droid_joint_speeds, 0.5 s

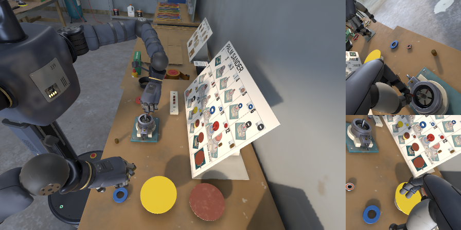R joints 71 76 -66 124 92 -60 -3, 443 -239 152, 0 0 -100, 64 77 0, 60, tips 15 9 124, 24 84 126, 6 84 125, -10 40 66, -22 39 59. L joints 93 50 -97 112 114 -56 -41, 433 98 121, -1 1 -100, 9 100 0, 0, tips 15 -37 124, 17 -50 125, 7 -45 62, -10 -43 56, -22 -42 51. Torso joints 683. Base. Camera 624 -430 656, -10 70 -70, 98 20 6

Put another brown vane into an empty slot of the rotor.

[0.00, 0.00, 0.00, 0.00, 0.00, 0.00, 0.00, 0.37, 0.000, 0.000, 0.000, 0.000, 0.000, 0.000, 0.000, 0.000, 0.000, 0.000, 0.000, 0.000, 0.000, 0.000, 0.000, -0.13, -0.01, -0.05, -0.02, -0.13, 0.12, 0.00, 1.00, 0.000, 0.000, 0.000, 0.000, 0.000, 0.000, 0.000, 0.000, 0.000, 0.000, 0.000, 0.000, 0.000, 0.000, 0.000, 0.000, 0.000, 0.000, 0.000]
